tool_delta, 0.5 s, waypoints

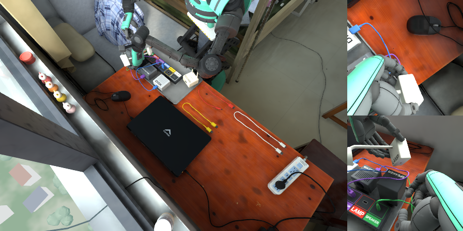R -245 754 842, 41 86 -31, -61 0 -79, 13, tips 17 27 106, 17 67 108, 6 43 74, -10 40 66, -22 39 59. L -279 730 662, -71 51 47, -27 -83 49, 55, tips 16 -14 124, 20 -84 125, 5 -84 126, -13 -80 122, -27 -78 109. Base. Camera 878, -3 91 41, 100 3 0

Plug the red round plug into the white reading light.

R500500500500500500499t500500500i500500500m500500500r500500500l500500500 L487498491492517460486t505444475i500535491m500521495r501509499l500500500 B500500500
